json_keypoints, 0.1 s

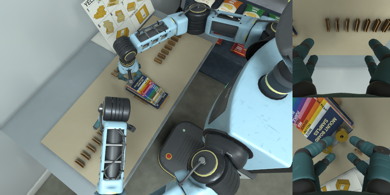R 505 9 955, 8 -9 -99, 72 69 -1, 28, tips 19 -22 131, 19 22 131, -19 20 130, -19 -20 130. L 432 239 1019, 34 1 -94, -1 100 1, 98, tips 19 57 131, 19 -57 131, -19 -57 132, -19 57 131. Base. Camera 195 328 1674, 23 -34 -91, -83 -55 -1
{"right": {"points": [495.4, 19.9, 1074.1, 487.7, -7.5, 955.1, 522.2, 25.6, 954.9], "thumb": [18.5, -21.6, 131.0], "index": [18.6, 22.5, 130.8], "middle": [-18.6, 19.9, 130.1], "ring": [-18.6, -20.0, 130.2]}, "left": {"points": [391.1, 238.2, 1131.9, 431.8, 298.5, 1019.5, 432.5, 180.2, 1018.7], "thumb": [18.5, 57.4, 131.0], "index": [18.6, -57.1, 131.1], "middle": [-18.6, -56.6, 131.5], "ring": [-18.6, 57.1, 131.1]}, "base": [0.0, 0.0, 0.000]}

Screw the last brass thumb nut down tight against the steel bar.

{"right": {"points": [495.5, 19.9, 1074.3, 488.2, -7.5, 955.3, 521.9, 25.5, 955.0], "thumb": [18.5, -19.6, 131.0], "index": [18.6, 20.1, 130.9], "middle": [-18.6, 20.5, 130.9], "ring": [-18.6, -19.8, 130.6]}, "left": {"points": [391.1, 238.2, 1131.9, 431.8, 298.5, 1019.5, 432.5, 180.0, 1018.7], "thumb": [18.5, 58.1, 130.7], "index": [18.6, -57.1, 131.0], "middle": [-18.6, -56.9, 131.5], "ring": [-18.6, 57.5, 131.0]}, "base": [-0.2, 0.0, 0.000]}
